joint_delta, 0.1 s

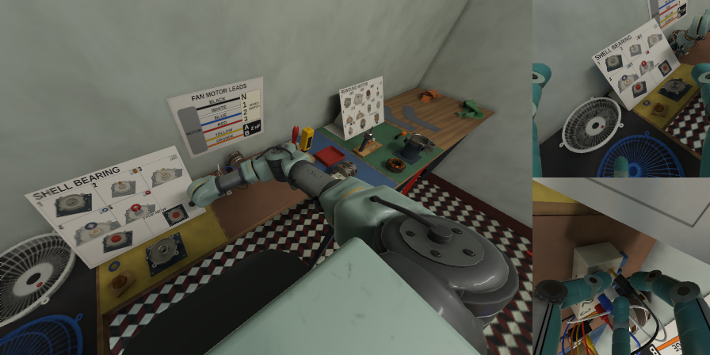R joints 69 16 -102 80 51 -93 129, 652 -126 62, 67 -28 -68, 66 -18 73, 23, tips 0 -20 146, 16 10 147, -17 9 147. L joints -31 45 79 110 -89 101 -152, 283 511 375, 80 -54 -25, -50 -84 21, 142, tips 0 82 147, 71 -41 147, -71 -41 147. Torso joints 444. Base. Head -33 48. Camera 91 -40 676, 57 -37 -74, -54 -84 0

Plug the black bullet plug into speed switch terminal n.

R521514516497559539428499t500501500i500500500m499501500 B500500500 E501500
